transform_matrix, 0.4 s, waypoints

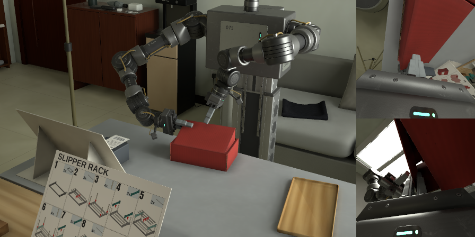R 423 -105 876, -11 99 -6, -33 -9 -94, 8. L 411 -34 915, 25 -31 -91, 96 17 21, 0. Base. Camera 2063 702 1684, -82 -43 -39, -47 88 1
right matrix: 0.936 -0.335 -0.106 0.423 0.078 -0.094 0.992 -0.105 -0.342 -0.938 -0.062 0.876; gripper: 0.008
left matrix: -0.089 0.963 0.255 0.411 0.934 0.170 -0.314 -0.034 -0.346 0.210 -0.914 0.915; gripper: 0.000
base: 0.000 0.000 0.000

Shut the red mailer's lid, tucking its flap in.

right matrix: 0.924 -0.304 -0.232 0.423 0.084 -0.431 0.898 -0.113 -0.373 -0.849 -0.373 0.873; gripper: 0.046
left matrix: -0.083 0.967 0.240 0.415 0.934 0.160 -0.320 -0.032 -0.348 0.197 -0.917 0.904
